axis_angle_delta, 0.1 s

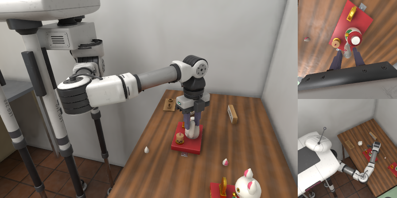R 692 -139 107, 3 1 -100, 79 62 3, 34. Base. Camera 677 -744 531, -21 86 -47, 98 21 -4

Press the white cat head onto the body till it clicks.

position: 0.0 0.0 0.6
base: 0.0 0.0 0.0
